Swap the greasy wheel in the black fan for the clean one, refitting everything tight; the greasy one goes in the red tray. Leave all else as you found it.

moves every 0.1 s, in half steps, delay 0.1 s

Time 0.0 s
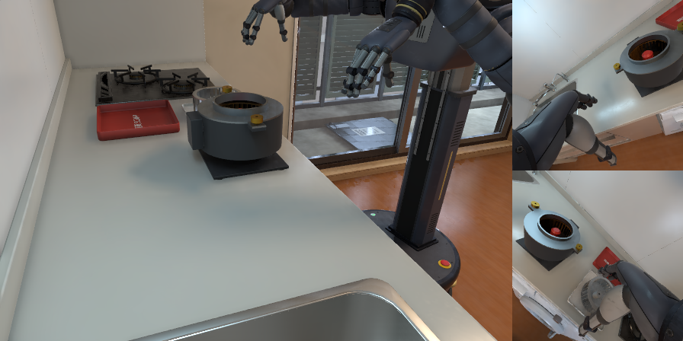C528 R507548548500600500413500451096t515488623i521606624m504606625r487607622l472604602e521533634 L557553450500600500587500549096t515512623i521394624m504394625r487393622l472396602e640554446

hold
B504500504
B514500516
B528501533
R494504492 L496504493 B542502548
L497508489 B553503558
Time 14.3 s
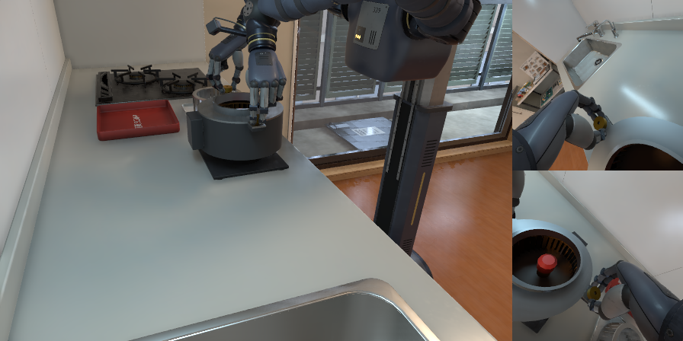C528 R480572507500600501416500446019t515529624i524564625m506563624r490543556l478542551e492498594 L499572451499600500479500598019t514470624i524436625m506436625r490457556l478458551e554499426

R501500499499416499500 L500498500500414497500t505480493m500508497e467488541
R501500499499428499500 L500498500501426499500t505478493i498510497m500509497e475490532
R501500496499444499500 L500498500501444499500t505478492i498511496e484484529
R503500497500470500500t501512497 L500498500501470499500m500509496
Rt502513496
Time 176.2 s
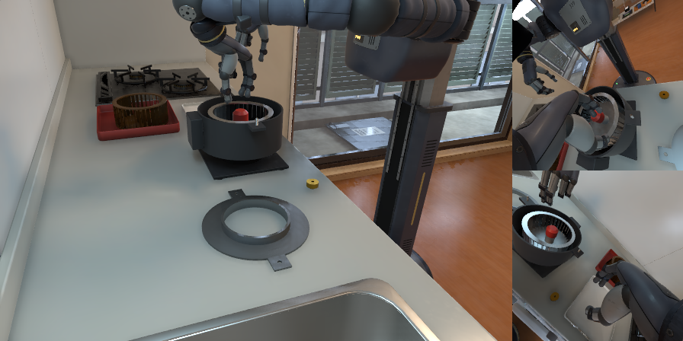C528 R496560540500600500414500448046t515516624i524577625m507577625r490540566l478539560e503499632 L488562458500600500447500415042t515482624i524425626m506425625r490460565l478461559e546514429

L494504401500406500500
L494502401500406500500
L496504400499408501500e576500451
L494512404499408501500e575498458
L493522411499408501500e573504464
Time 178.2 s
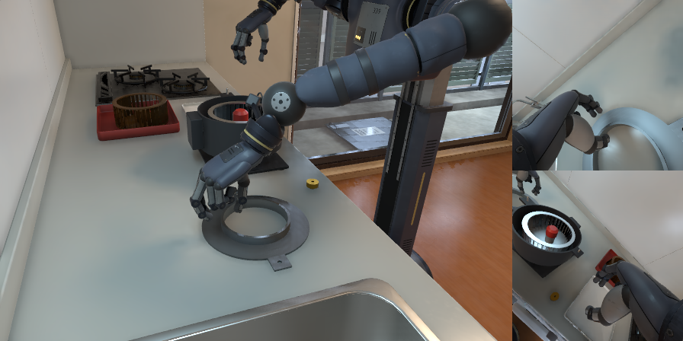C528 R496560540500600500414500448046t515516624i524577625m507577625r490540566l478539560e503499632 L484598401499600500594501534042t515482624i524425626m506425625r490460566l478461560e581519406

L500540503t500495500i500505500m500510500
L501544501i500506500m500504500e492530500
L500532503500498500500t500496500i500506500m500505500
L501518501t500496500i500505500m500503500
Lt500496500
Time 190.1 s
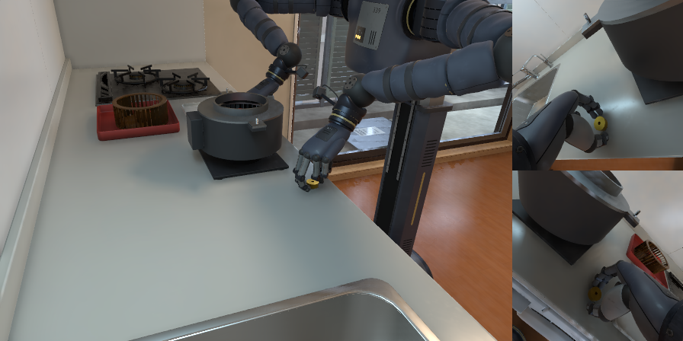C528 R502607528500600500411500454031t515524625i524569626m506570625r490540566l478539560e489526605 L531607443500600500580500560033t515477624i524429625m506429625r490460566l478461559e601527402

Rt500505500i500493500m500495500 Lt500497500i500504500m500504500
Rt500505500i500493500m500495500 Lt500497500i500504500m500504500
Rt500500499i500498499m500495500 Lt500496500i500504500m500504500
Rt500503499i500496499m500499500 Lt500496500i500504500m500504500
Rt501511497i499494498m500497498r500500499l501500499 Lt500501500i500504500m500504500
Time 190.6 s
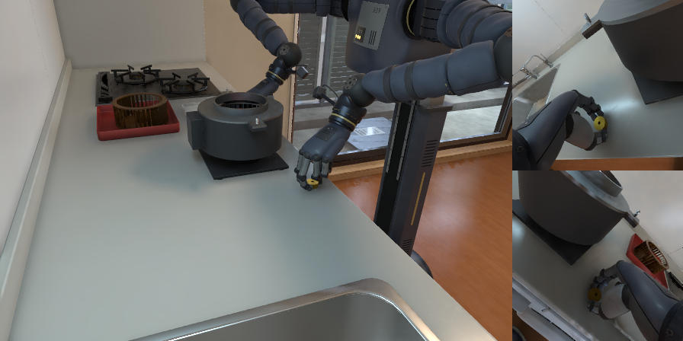C528 R502607528500600500411500454022t515526625i524562626m507564626r490540566l478539560e489526605 L531607443500600500580500560023t515473624i524435625m506435625r490460566l478461559e601527402

Rt502519495i498491497m499494497r500500497l501500497 Lt500496499i500501499m500501499
Rt502523493i498489496m499491496 Lt501488497i499504499m500504498r500500498l501499498
Rt502521493r500500497l501500497 Lt502479494i499507498m500506497r500500497
R500498500r500500497l501500497 L501498501499498501500i499509497m499508497r500500497l501499497
R500486500500498500500i498489496r500500497 L500486500499492501500i499511497m499509497r500500497
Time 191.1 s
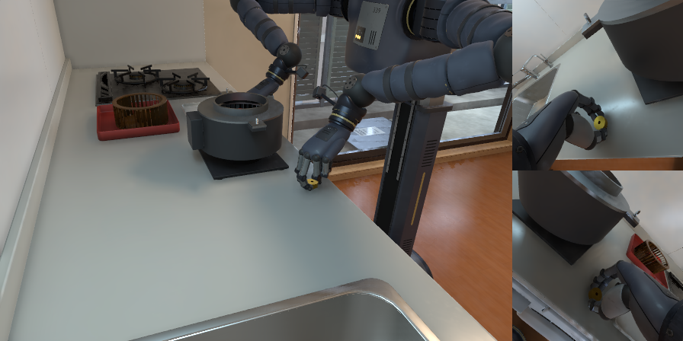C528 R502607528500600500411500454018t515530624i524561626m506564625r490540563l479539556e489526605 L531607443500600500580500561019t515470624i524435625m507436625r490460564l479461557e601527402

R500472500500492500500t502520494r500500497l500500498 L500472500500482500500r500500497l500500498
R500458500500488500500r500500497l500500498e503458514 L500456500500470500500t502482494r500500497l500500498
R500444500500484500500 L500442503500460500500r500500497l500500498
R500422500500478500500 L499420501500448500500
R500404500499472499500r499501498l500501499 L500404500501436499500r500499497l500499498
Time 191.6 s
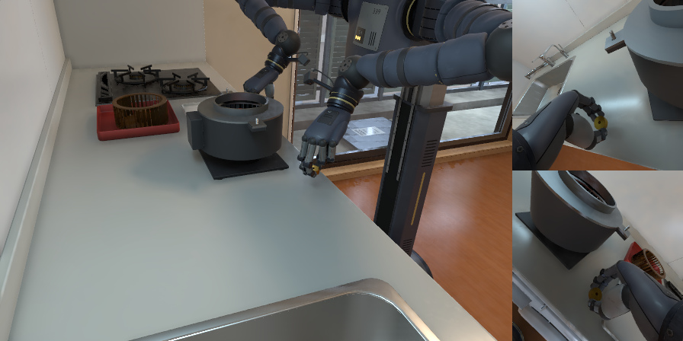C528 R502597528500600501416500445018t515529624i524561625m506564625r491540558l479539553e489519608 L531596443499600500562500579019t515470624i524436625m506437625r490460559l479460554e598526402

R500396500499470499500 L500396500500428497500e432450513
R499396499500468500500 L496394502499426499500e424436522
R488404489500466500500r500502499l500501499 L478400506499420499500r499499499l500499499e415416532
R475418474500466500500 L459414511500412497500e407402549
R455440457500466500500 L431440518500412497500e397396571
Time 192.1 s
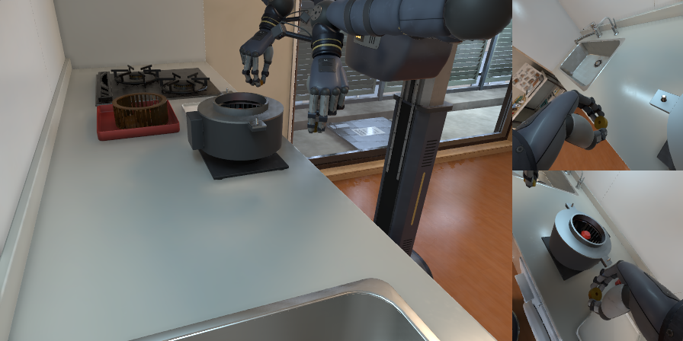C528 R501570527500600500436500423018t515529624i524561625m506564625r490542557l478541551e497499620 L529570444500600500499500600019t515470624i524436625m506437625r490458557l478459552e581512407

R439466442500464500500 L409468521499416499500t501482494r500499499e395406588
R430486431499466499500 L399488523500422500500e398430596
R430498431500470500500 L400496521500428500500e407454596
R443502441500476500500 L417500518499442501500e426476581
R459502456500482500500 L441498513500458503500e448498555
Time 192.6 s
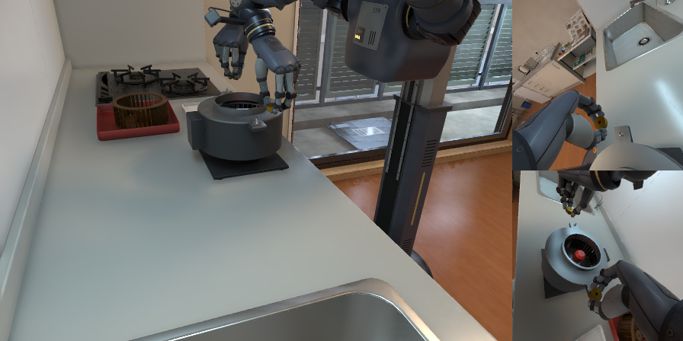C528 R484564511500600500461500408018t515529624i524561625m506564625r490542556l478541551e495496613 L505564449501600500433501574019t515470624i524436625m506437625r490458556l478458551e554491429

R480500478499490501500 L469498507501478501500
hold
L501500501
L503500500499500501500
L500500500
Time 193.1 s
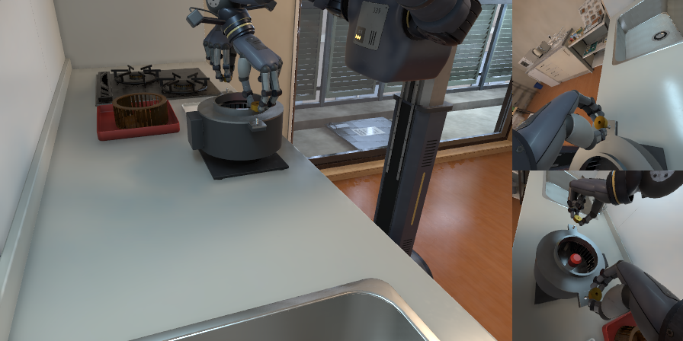C528 R480564506500600500467500406018t515529624i524561625m506564625r490542556l478541551e493498608 L499564451500600500423500564019t515470624i524436625m506437625r490458556l478458551e547491437

Li498511496
R500500500
hold
R503504500 L501504501
R503514500 L502512504
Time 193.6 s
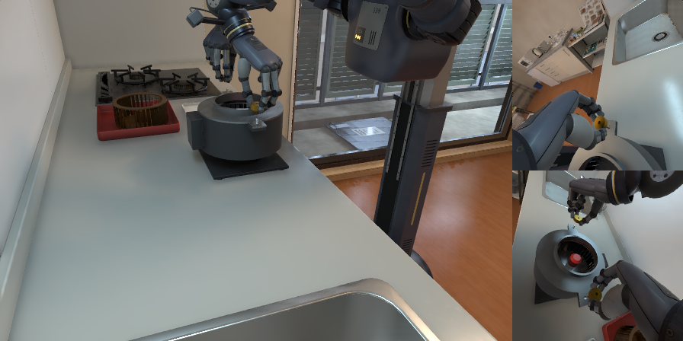C528 R480564506500600500466500406018t515529624i524561625m506564625r490542556l478541551e493498608 L499564451500600500423500563019t515470624i524436625m506437625r490458556l478458551e547491437

R503520500 L500518503
R501518501 L500518500
R501514501 L500514500
R500510500 L501510501
R501506499 L500506500
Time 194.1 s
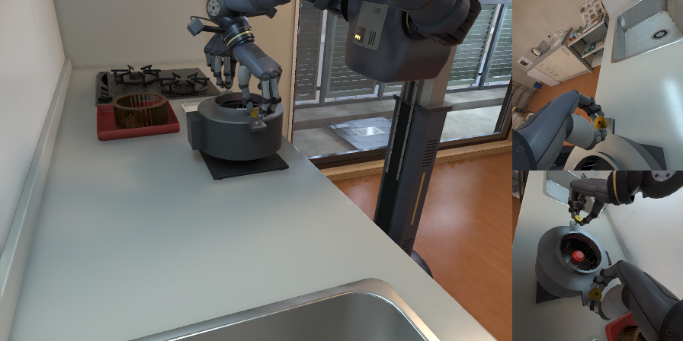C528 R480568507500600500466500406018t515529624i524561625m506564625r490542556l478541551e493500607 L499568451500600500423500563019t515470624i524436625m506437625r490458556l478458551e546493437

R500504500
L500500500
hold
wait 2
R500502500500502500500t502515496i498492498m500493497l500501500 L500502500500502500500t503481494i498512496m500509496
R500506500t501505499i499497499m500497499l500501500 L500506500500504500500t503480494
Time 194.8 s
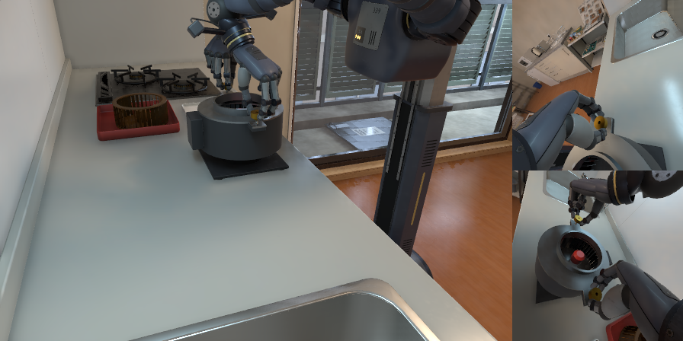C528 R480569507500600500466500406018t515529624i524561625m506564625r490542556l478541551e493500607 L499569451500600500423500563019t515470624i524436625m506437625r490458556l478458551e546494437

R503508500500504500500t500501500i500499500m500499500l500499500 L501508499500504500500
R501506501500506500500t500501500i500499500l500499500 L501508501500506500500
R500504500500514500500m500499500 L501504501500514500500
R501504501500528500500 L500500500500528500500
R501504501501552499500e494512486 L500500500500552500500
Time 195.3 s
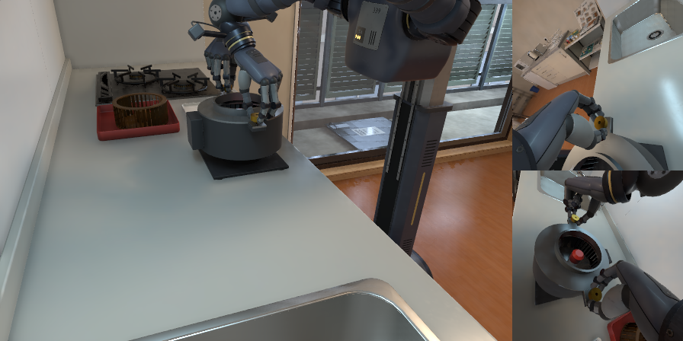C528 R480571506500600500458500409021t515528625i524562626m506565626r490542556l478541551e492500606 L499571451500600500429500570018t516470624i524436625m506438624r490458556l478458551e546494436

R500502500501576499500t500503499i500498499m500498499e486532474 L500500500500576500500
R499500501500594500500m500497499 L499500499500592500500t501481494m500508497e535474478
R499500501501604501500m500496498 L499500499500602500500
R500500500501610501500i499497499m500495498 L500500500500610500500e558498447
R500500500500614500500t501502500m500496499r500498510l501498508 L500500500500612500500
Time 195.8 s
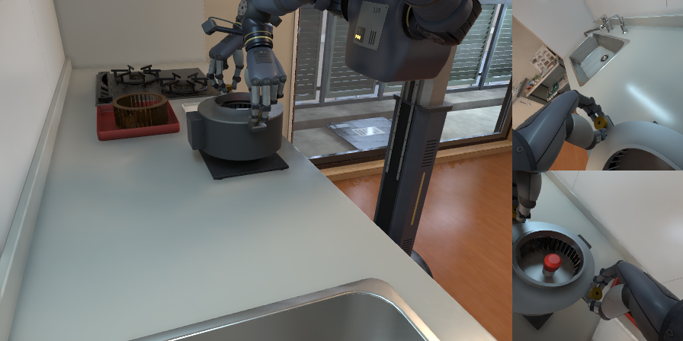C528 R480571506501600500411500455021t515529624i525563626m506567626r490542556l478541551e490502596 L499571451500600500488500599019t515470624i524436625m506437625r490458556l478458551e553489431

R500500500500614500500t501508498i498494498m500495498r500498508 L499500501500612500500e580526427
R500500503503612500500t502514496i498492498m500492497r500500503l501500503e515500399 L499500501500612500500e591544424
R500500503503612500500t502517494i498490497m500491496r500500497l501501498 L499500501500612500500
R503500503501612499500t501516495r500500497e526496414 L499500501500612500500
R502500504500604500500m500492497r500500497l501501498e529486426 L500500503500604500500
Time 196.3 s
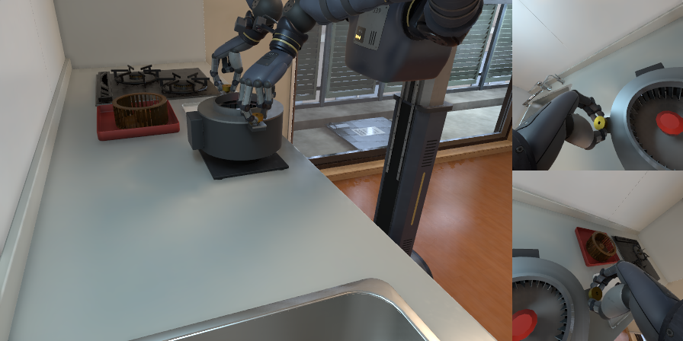C528 R480571506500600500415500553019t515530624i525562626m506566625r490541562l479540556e493503570 L499571451500600500579500561019t515470624i524436625m506437625r490458556l478458551e575497413

R503498503500590500500t500514496r500500497l500501498 L500500503501590501500i498510497m500507497
R503498503500580500500i497491497l500500498e502544469 L500500503501580501500t503481494
R503498503499576499500t500513496r500501497l500500498 L502500504500576500500
R503498503499572499500i498492498l500501498e505522477 L500500503500574500500
R504498501500570500500t500513497m500494498e509502479 L500500503501572501500e505540491
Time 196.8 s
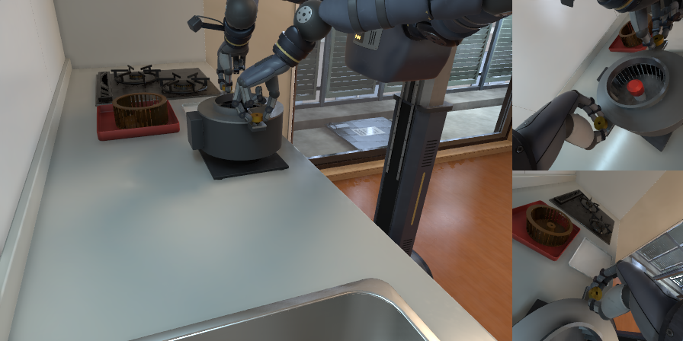C528 R480571506500600500482500598019t516530624i525562626m506566625r490541558l479540553e497508557 L499571451501600500599499484019t515471624i523436625m506438624r490458556l478458551e590503406

R504498501500572500500t500512497r499501499l500501499e509500481 L502498504501572501500e494562489
R504498501499576499500t499512497i498493498l500501499 L502498504500578500500e483566492
R504498501499580499500t499509497i498494498m499496498r500501499e499512499 L502498504500584500500
R504498501497592500500t499508498i498495498m499496499 L503498503500594500500
R503496500497604500500t499508498m500497499r500501500e478532537 L503498503500604500500
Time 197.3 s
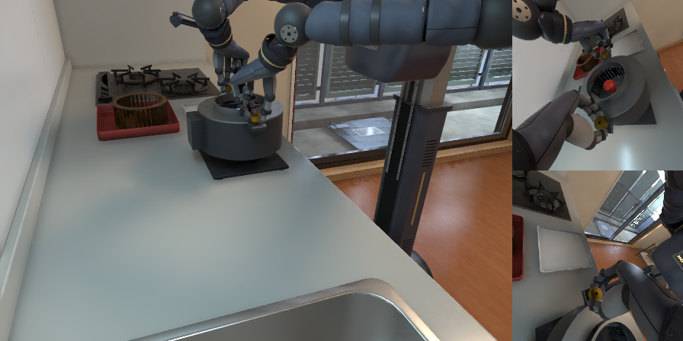C528 R480571507500600501549499587019t516529624i525562626m506565625r490542556l478542551e498510553 L499571451501600500566500425019t516471624i523436625m506438624r490458556l478458551e587515405

R503496500497610500500t499510498 L503498503500610500500
R503498500497612500500t499512497i499494499m500496499 L503496503500612500500e409508538
R503496500497612500500i499494498m500495498 L504496501500614500500
R503496500499612499500t499511497 L504496501500614500500t500481494m500506498e408498554
R501496499499612499500t499509498i498495499m500496499e479498612 L503496500500614500500
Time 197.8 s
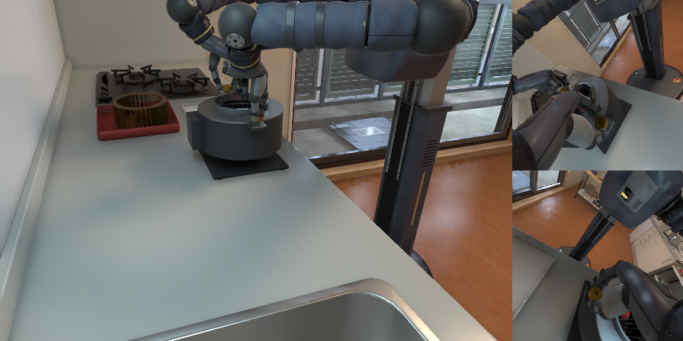C528 R480571507500600501600500497019t515529624i525562626m506565625r490543556l478542551e490514574 L499571451500600500463500407019t516471624i523436625m506438624r490458556l478458551e561519416

R501494499499614501500t500508498m500497499 L503494500499612501500e428482556
R501494499499614501500 L503494500499612501500e439460556
R500494497499612501500t500507498i499496498m500497499 L503494500497612500500t501482495e453446552
R500494497497596500500t500505499i499497499m500498500r500499501l501499501 L501494499497598500500t501483495i498510497m500505498e469450542
R499492499497574500500r500499502l501499502 L503492497497574500500i498509497
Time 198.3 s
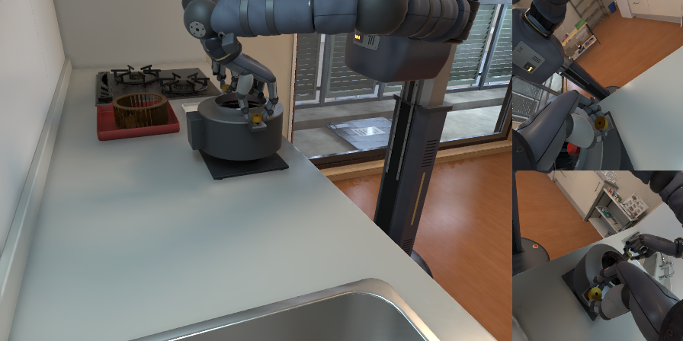C528 R480571507500600501558501419020t514529624i524562626m506566626r490543556l478542551e489509597 L499571451500600501404500473019t515471624i524436625m506438625r490458556l478458551e548513427

R499494499497544500500t500507498i499496499m500498499r500499503 L503492497497544500500t500484495e493480513
R500496497499518501500t500505499l500499502 L503494497499520501500t500485495e497486506
Ri499496499m500499499 L501494499m500504498
Rt501506499r500500501 Lt500484495m500505498
R500498500 Lt500485496i499508498
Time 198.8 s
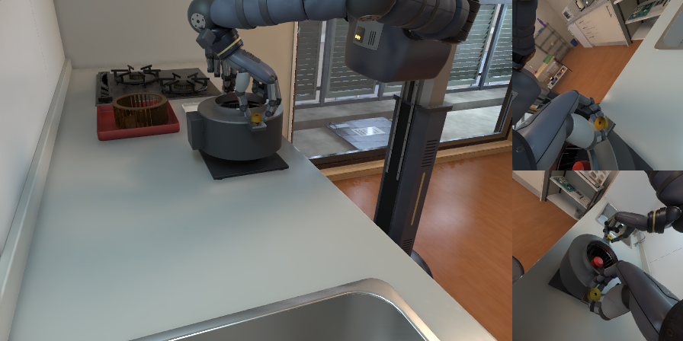C528 R480570507500600500525500403021t514528625i525563626m506565625r490542559l478540554e491502603 L499570451500600501400500510019t515471624i523436625m506438625r490458556l478458551e546508431

R500498500500498500500t500503499i500498499 L501494499497496500500t500493498i500504499m500502499
R500498500500492500500t500499500i500501500m500501500r500500499 L501494499499492501500t501500500i500499500m500499500
R500498500500480500500t500498500i500502500m500502500 L501496499500480500500t501502500i500498500m500498500
R500500500501464501500t500497500i500503500m500503500 L501498499500464500500t501503500i500497500m500498500
R500504500501436501500t500496500i500504500m500504500 L501502499500436500500t501504500i500496500m500497500
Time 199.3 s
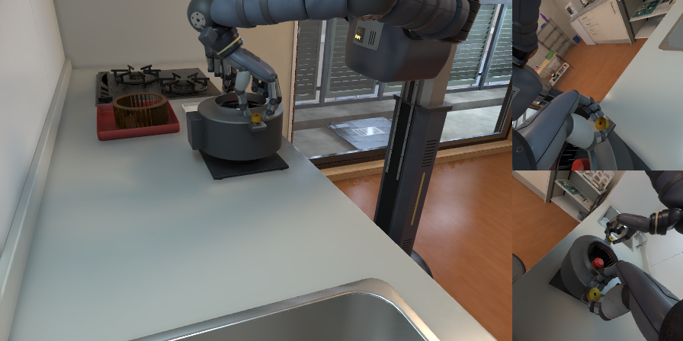C528 R480570507500600500532500405024t514527625i525564626m506567625r490542559l478540554e491503602 L499570451500600500400500503023t515473624i523434625m506436625r490458556l478458551e546508430

R499504499500408500500t500496500i499507500m500504500r500500502l500500502 L500504497500410500500t501504500i500496500m500494500r500502502l500501502e526506472
R500502497501394499500t501497500m500502500r500498503 L500502497500394500500r500502506l500501503
R503500497501390499500t501499500i499503500r500498504 L501500499501390501500t500501500
R504500498500390500500l500500502 L503500500501390501500i501499500l501501505e569504444
R503500500501388501500i500499499r500500502 L503500500501390501500r500500502
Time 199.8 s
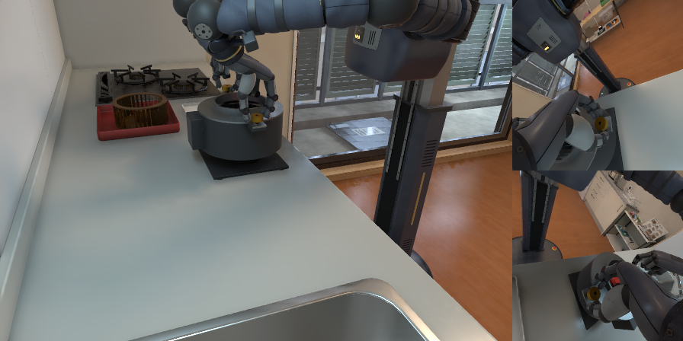C528 R480570506500600500594500466034t515522625i524572626m506571625r490540563l478540556e489515579 L499570451500600500436500423033t516478624i523430625m506429625r490460561l478459554e558511419

R501500501501388501500r500500502l500500502 L501500501500390500500r500500502l501501504e588492448
R500500500501390501500r500500502 L501500501501390501500r500500502l500500502
R500500500501390501500e533482418 L500498500501388501500r500500502l500500501e595482460
R501500501503390503500r500501501l501499502e533460435 L501500501500388503500r500500502l500500501
R500498503503398503500 L503498503499398501500
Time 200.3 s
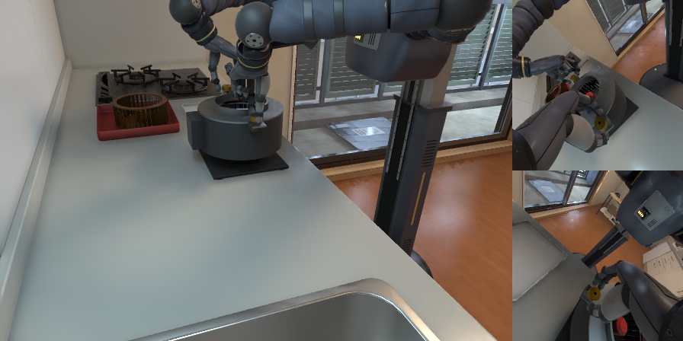C528 R480571506501600499585500553033t515522625i524571625m506571625r490540565l478540558e495515559 L499570450501600500522500402033t516478624i524429625m506429625r490460564l478461559e576508409

R500498503501410501500l501499501 L502498504500412503500r500500501
R497500503500420500500 L499500504500420503500e535458503
R497502500500428500500e502486504 L497500503500430500500
R499500501500436500500e495496511 L500498503500438500500e509452514
R501500501500442500500e492502517 L501500501500440500500e504476507
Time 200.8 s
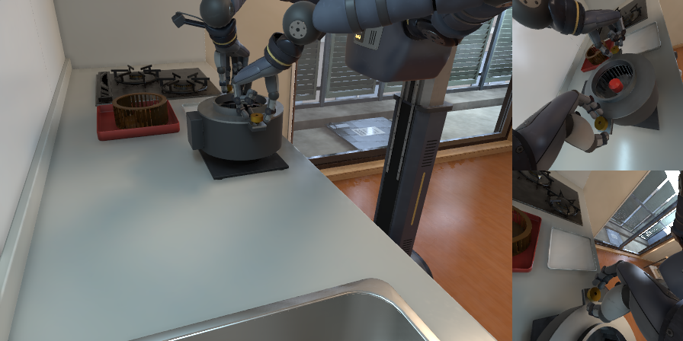C528 R480570507500600500520500598033t515522625i524571625m506571625r490540566l479539560e498508554 L499570451500600500585500448033t516478624i524429625m506429625r490460566l478461560e589498408

R500500500500442500500e489502520 L501500501500440500500e501496501
R500500497500436500500 L500502500500434500500e493514496
R500500500500430500500 L500500500500428500500e484528493
R499500501499424501500e495464531 L497498500500422500500e469536495
R500500503499412501500 L497498500500410500500e448526506
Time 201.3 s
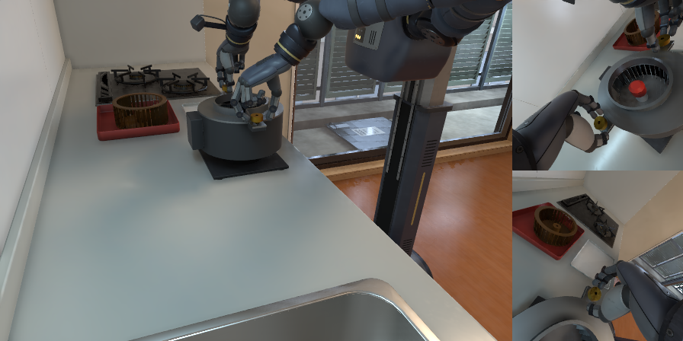C528 R480570506500600500462500592033t515522625i524571625m506571625r490540566l479539560e496506560 L500570451501600500600499503033t516478624i524429625m506429625r490460566l479461560e588498408

R501500501500398500500 L499500501500396500500
R500500503500392500500 L499500501499390501500
R499500501500390500500 L497500503497388500500e400478554
R499500501500390500500 L499500501499388499500
R501500501500390500500 L500502500500388497500e414482562
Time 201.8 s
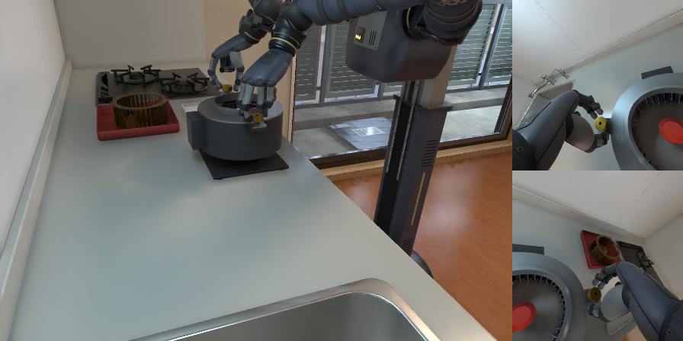C528 R480571506500600500403500526033t515522625i524571625m506571625r490540566l479539560e493498576 L499570451499600500558500582033t516478624i524429625m506429625r490460566l479461560e568499415

R501500501500390500500 L500502500501390499500
R500500500500392500500 L501500501500392500500e438502551
R500502500499402499500 L501502501499398499500e449498548
R500502500499410499500 L500500500499406499500e459482549
R499500501500420497500 L500500500500420500500e471482539
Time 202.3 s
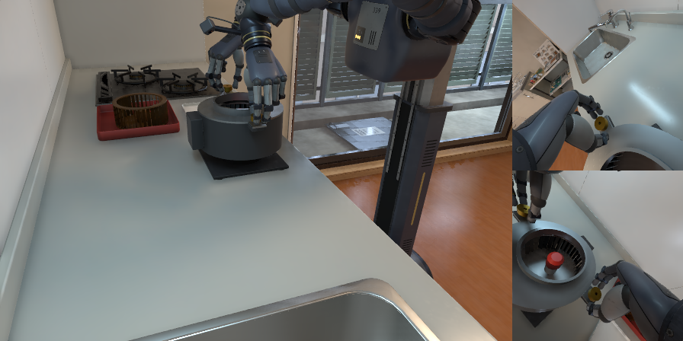C528 R480571507500600500425500434033t515522625i524571625m506571625r490540566l479539560e492500601 L500571451500600500463500593033t516478624i524429625m506429625r490460566l479461560e550498429

R497500500500432497500 L500500500500434500500e481488529
R499500499500456500500 L501500499500456500500e489490520
R499500499499480501500 L500498497500480500500
hold
hold
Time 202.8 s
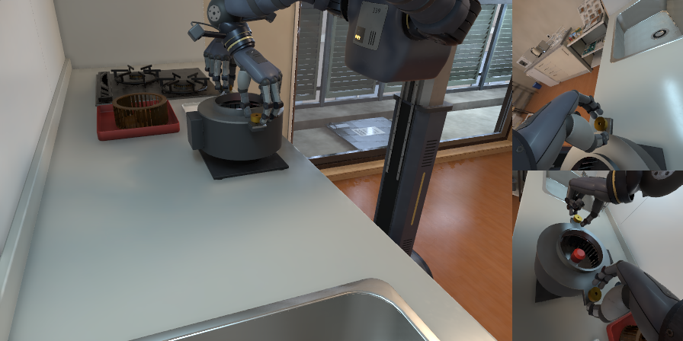C528 R480571507500600500467500406033t515522625i524571625m506571625r490540566l479539560e492503607 L499571451500600499423500563033t516478624i524429625m506429625r490460566l479461560e546494436

Rt500502500m500499500 Lt499499500i500501500m500501500
R500500500500502500500t500506500i500496500m500495500 Lt499495500i500505500m500505500
Rm500495500 L500502500501502501500
R500500500500504500500t500506500i500496500m500494500 L500500500500506500500t500495500i500505500m500505500
R500500500500508500500i500496500 L500500500500510500500t500499500i500501500m500501500
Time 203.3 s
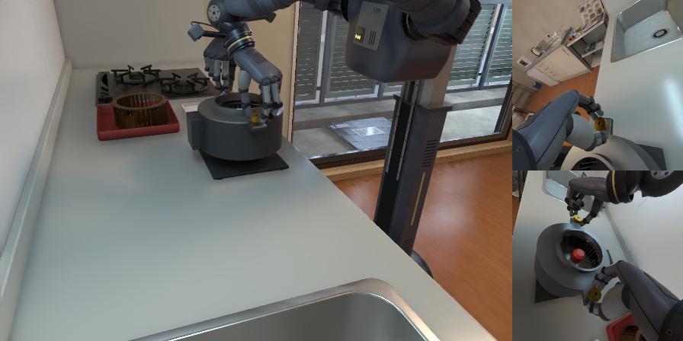C528 R480571507500600500466500406026t515527625i524568625m506567626r490540566l479539560e492503608 L499571451500600500423500564026t515474624i524433625m506433625r490460566l479461560e546495436

R501500499501520499500t501504499i500499500m500498499 L501500501500520500500t501493498i499502499m500502499r500500499l500500499
R503502500501536499500t501513496i499496499m500494497r500500498l500500498 L500500500500534500500t501485496i499506498m500506497r500500497l500500497
R503500500500560500500t503522492i498492497m499490495r500500497l500500497e499492477 L501498499500558500500t502477493i498510497m499510496l501500497e515480492
R500498500500580500500t503523492i498491497m499489496l501500497 L501498499500580500500t502479493i499510497r500500497
R500498497500596500500t504523492i498489497m499488496r500500497l501501497 L501498499500596500500t502478493i499512497m500510497r500500497l501499498
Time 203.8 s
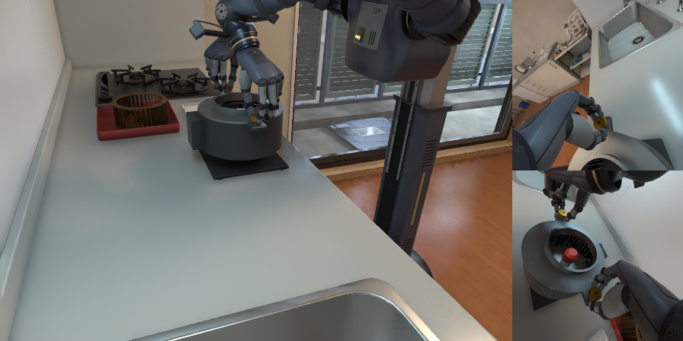C528 R480571507501600500442501418020t514530624i524565625m506564625r490540564l479539558e492501605 L499571451500600500443500582020t515471624i523435625m506436624r490460563l479461557e548492435

R500498497501606501500i499488497m500489496r500500497 L500498497500604500500l501500498e550476465
R500498497501610501500t503522492l500500498 L500500497500608500500m500510496r500500497l500500498e561498444
R500498497501612501500r500500497l500500498 L501500499500610500500t501478492l500500498
R499498499501612501500 L500500500501610501500t501480493i498510497m499508497r500499497l500500498e584538423
R499498499500612500500t503520493i498491497m500492496r500501497l500501498 L500500500500612500500t501481494l500499498
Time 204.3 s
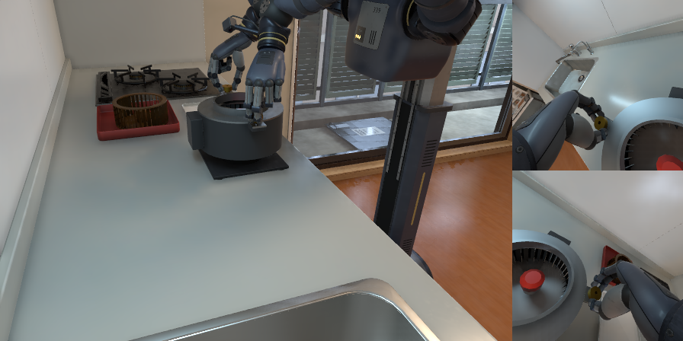C528 R480571507501600500400501499018t514530624i525564625m506563625r491540560l479540554e492499583 L500571451500600500534500594019t516471624i524436625m506437625r490460559l479460554e561490424

R499498499500612500500t503519494i498492497m500492497l500501498 L500500500500612500500t500482494i498509497m500507497r500499498l500499498
R500500500500612500500t504518494m500493497r499501498e520514420 L500500500500610500500t500483495
R499498501501604499500t504517495i498493498r499501499l500501499e523504431 L500500500500602500500r500499499l500499499
R500498500501590499500 L500500500501588501500
R499498501500580500500t504518494i498491497m500492497r500501499e502544469 L500500500501580499500t500482494i499510497m500508497r499499499
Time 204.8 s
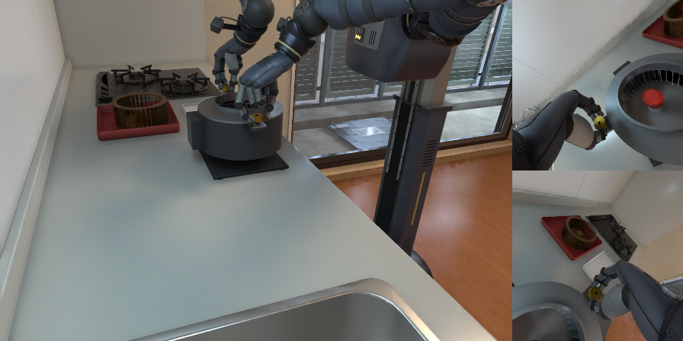C528 R480571506500600500445500583019t514530624i524565625m506563625r490541557l479541552e496502562 L500571451500600499597500523019t515470624i523436625m506437625r490459557l478459552e585500408

R499498501500576500500r500501499 L500500500501574499500
R499498501499572499500r500501499e506518479 L499500501500572500500t500481494i499511497r500499499e514532488
R499498501500570500500t504520494e511498480 L499498501501570501500e502554489
R499498501500572500500t504521493i498490497m500491496e509498484 L500498500501572501500i499510497r500499500e493562490
R499498501500578500500 L501500501500578500500t501482494e480562495
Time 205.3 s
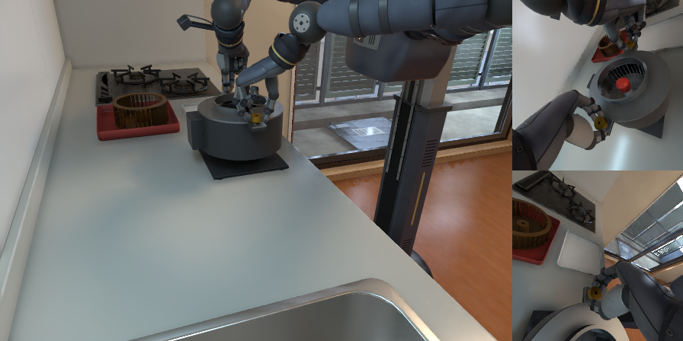C528 R480571506500600500511500599019t514530624i524565625m506563625r490543556l478542551e498508554 L499571451500600500590500456019t515471624i524436625m506437625r490457556l478458551e591508405

R500498503499582501500 L501500501500584500500t501483495i499509497e462554503
R500498503499590501500 L501500501500594500500
R500498503499602499500 L501500501500604500500t501484495m499507497
R500498503499610499500 L500500503499610501500
R500498503500612500500 L501500501499612501500m500508497e408504539
